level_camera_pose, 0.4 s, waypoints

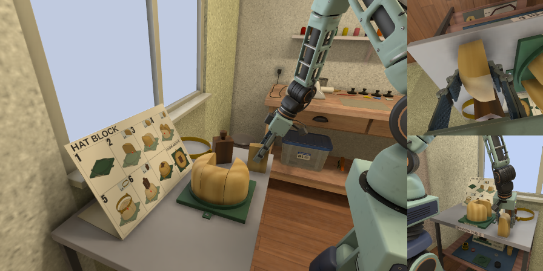R 228 428 738, -36 93 12, -32 0 -95, 56. Base. Camera 496, 1 43 90, 100 -2 0
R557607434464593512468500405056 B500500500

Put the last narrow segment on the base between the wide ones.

R551580430465593512466499406047
